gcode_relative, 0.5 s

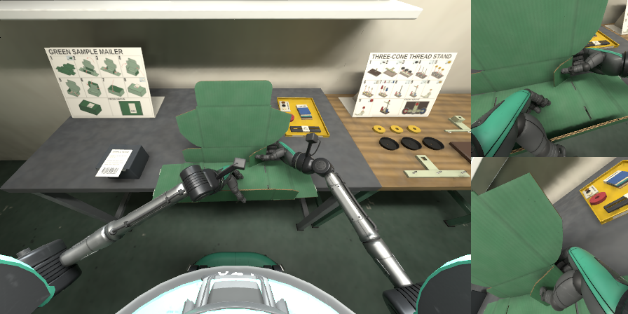R 496 -87 838, 6 95 -31, 96 -13 -24, 27, tips 14 25 123, 21 68 125, 4 66 125, -12 66 122, -27 69 109. L 363 -19 815, -14 -53 -83, -97 -10 23, 85, tips 15 1 124, 21 -96 127, 4 -101 125, -10 -90 120, -28 -97 106. Base. Head 0 47. Camera 123 0 1305, 60 0 -80, 0 -100 0

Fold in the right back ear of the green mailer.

T1 G91 G1 X19.1 Y-7.8 Z-2.5 A0.0 B0.0 C0.0 S58.9
T1 M100 (thumb) 1.3 -12.8 0.3
T1 M100 (index) 0.0 10.7 -0.3
T1 M100 (middle) 0.0 13.9 -0.1
T1 M100 (ring) -0.1 12.6 0.4
T1 M100 (little) 0.1 14.3 0.1
T2 G91 G1 X0.0 Y0.0 Z0.0 A0.0 B0.0 C0.0 S84.7
